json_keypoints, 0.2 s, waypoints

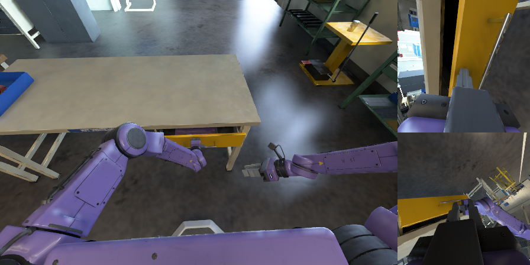R 355 -222 858, 22 72 -66, -71 58 40, 24. L 588 -9 751, 86 -1 -52, -52 1 -86, 0. Base. Head -3 54. Camera 121 -4 1477, 58 -3 -81, -5 -100 0
{"right": {"points": [328.2, -308.0, 936.9, 370.2, -234.7, 848.9, 339.2, -209.1, 866.3]}, "left": {"points": [485.1, -8.2, 813.2, 582.5, -9.0, 742.4, 592.9, -9.1, 759.5]}, "base": [0.0, 0.0, 0.000], "head": [-0.053, 0.949]}

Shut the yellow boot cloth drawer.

{"right": {"points": [329.1, -308.2, 936.5, 371.1, -234.9, 848.5, 340.0, -209.3, 866.0]}, "left": {"points": [503.0, -8.2, 812.7, 600.6, -9.1, 742.3, 611.0, -9.2, 759.4]}}
